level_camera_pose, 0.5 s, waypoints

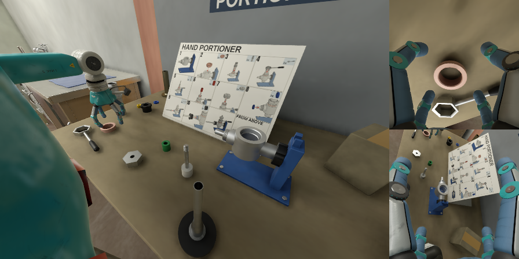R 239 -169 38, -48 53 70, 87 16 47, 126, tips 0 -73 123, 72 0 123, 0 72 123, -72 0 123. L -347 279 478, -2 100 4, 90 4 -44, 89, tips 0 52 124, 51 0 123, 0 -51 123, -51 0 123. Base. Head 44 35. Camera 1239, 0 57 82, 100 0 0
R560458260452553570587516547126t500500500i500500500m500500500r500500500 L413570369498600504590504456089t500500500i500500500m500500500r500500500 B500500500 E500500

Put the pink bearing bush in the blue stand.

L406570369499600499596500471089r499500500
